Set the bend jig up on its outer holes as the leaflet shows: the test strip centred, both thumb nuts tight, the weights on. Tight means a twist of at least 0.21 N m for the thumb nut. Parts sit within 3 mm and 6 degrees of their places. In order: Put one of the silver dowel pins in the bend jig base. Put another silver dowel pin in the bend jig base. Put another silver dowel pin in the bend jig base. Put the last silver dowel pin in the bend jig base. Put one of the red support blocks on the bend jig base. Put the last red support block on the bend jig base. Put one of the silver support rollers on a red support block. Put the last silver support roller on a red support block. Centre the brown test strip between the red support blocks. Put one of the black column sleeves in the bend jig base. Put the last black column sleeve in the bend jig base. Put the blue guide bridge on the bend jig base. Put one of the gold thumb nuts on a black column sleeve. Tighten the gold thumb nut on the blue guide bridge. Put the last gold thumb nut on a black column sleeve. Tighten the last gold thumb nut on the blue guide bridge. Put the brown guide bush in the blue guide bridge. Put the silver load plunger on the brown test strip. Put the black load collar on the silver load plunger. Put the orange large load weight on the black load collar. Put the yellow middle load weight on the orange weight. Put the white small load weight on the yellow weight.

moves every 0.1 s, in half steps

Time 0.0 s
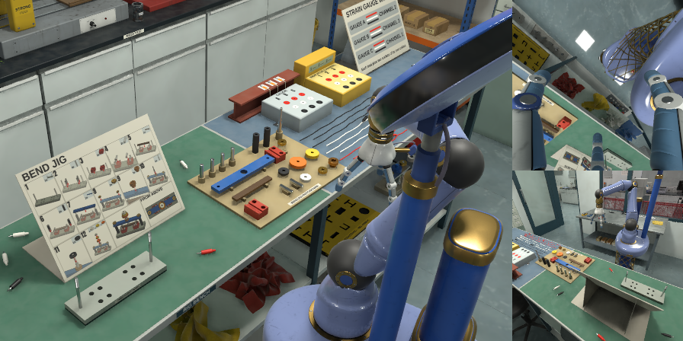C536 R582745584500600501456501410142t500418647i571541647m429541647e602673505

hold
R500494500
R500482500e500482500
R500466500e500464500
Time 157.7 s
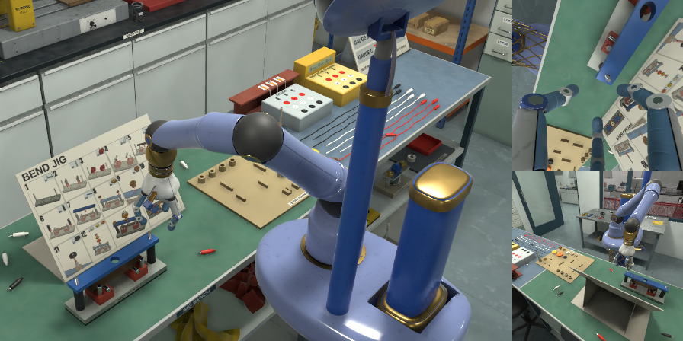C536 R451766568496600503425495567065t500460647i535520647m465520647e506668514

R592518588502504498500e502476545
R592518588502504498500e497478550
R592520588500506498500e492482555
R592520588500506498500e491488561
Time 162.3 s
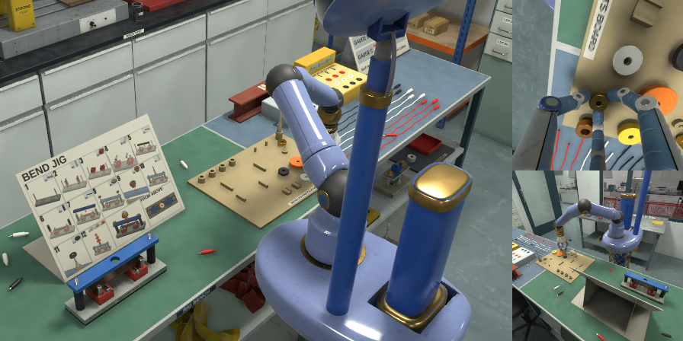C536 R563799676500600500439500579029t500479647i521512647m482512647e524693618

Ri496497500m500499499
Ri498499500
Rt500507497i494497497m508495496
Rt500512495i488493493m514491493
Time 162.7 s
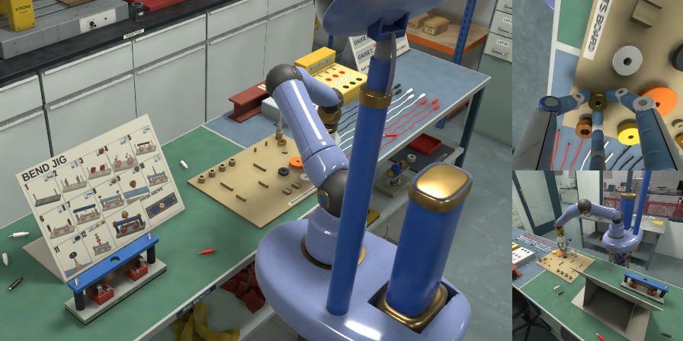C536 R563799676500600500439500579025t500480646i519511646m483510646e524693618

R498494498i488493494m514491494
R492474492500496500500m513492494
R482454482500490500500
R455456455500480500500e465450453
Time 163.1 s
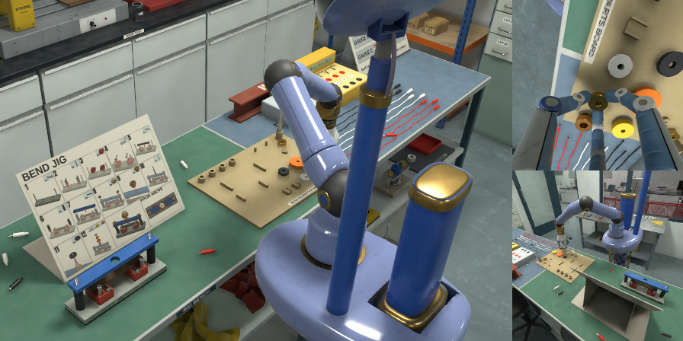C536 R561794674500600500436500577024t500480646i519510646m484510646e522689615

R428468426500470500500i487494494m514492493e450442433
R412478411500462500500t500512495i486493493m515491492e452438423
R410480408498458500500t500513494i484492492m517490491e461440417
R410482408496454501500t500514493i483491491m518490490e471444414
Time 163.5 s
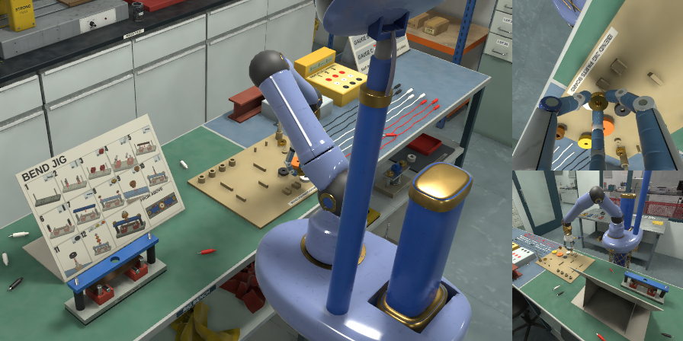C536 R542787654500600501416499554024t500481646i519510646m484510646e513675599

R408482408498448498500t500514494e478446413
R408482408498444498500e486448411
R410480408498442500500e493452413
R410480408498440500500
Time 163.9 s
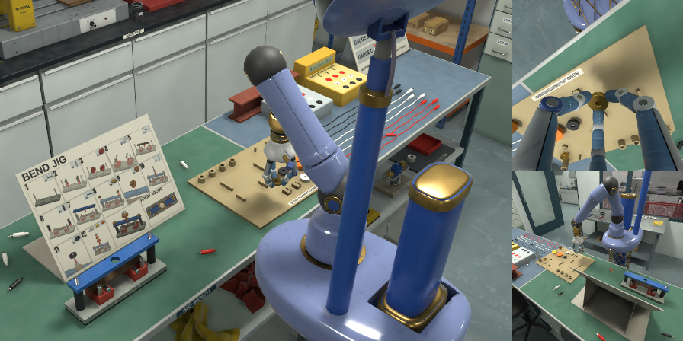C536 R522783634500600501401499515023t500481646i519510646m484510646e510664580

R408480410498436498500
R408482410498434498500
R410482410498434500500e514472427
R410480410498432500500t500511495i485493493m515490492
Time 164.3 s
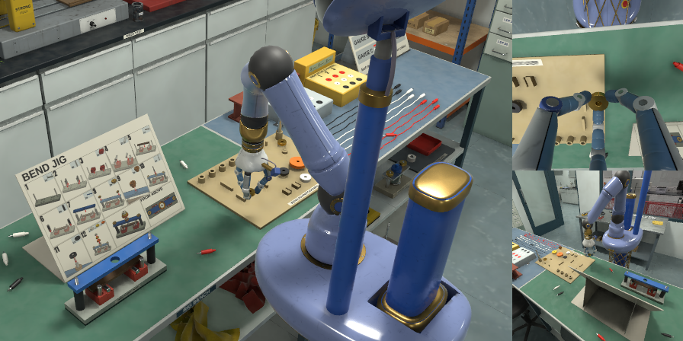C536 R503779615500600501406500467023t500481646i519510646m484510646e512656562

R410480410498430498500t500509496i487494494m513491493
R408480410498430500500t500511495i485493493m515490492
R408480410498430500500t500510496i487494495m514491493e512490454
R410480410498430500500t500511495i486493493m515490491e506496456
